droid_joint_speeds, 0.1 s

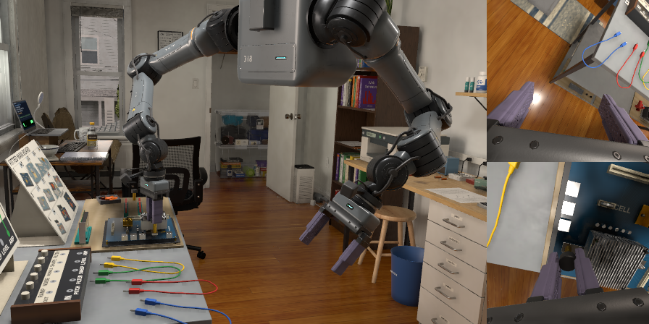R joints 49 62 -101 113 -49 -34 -51, 258 -295 85, 0 1 -100, 2 -100 -1, 23. L joints -53 3 38 129 -62 -23 -137, 192 331 171, 53 -28 -80, -8 -96 28, 94. Torso joints 613. Camera 858 932 517, -60 -78 -18, -80 60 3

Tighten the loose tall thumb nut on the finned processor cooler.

[-0.27, 0.04, 0.33, 0.00, -0.07, -0.06, 2.02, 1.00, 0.00, 0.00, 0.00, 0.00, 0.00, 0.00, 0.00, 0.00, 0.000]
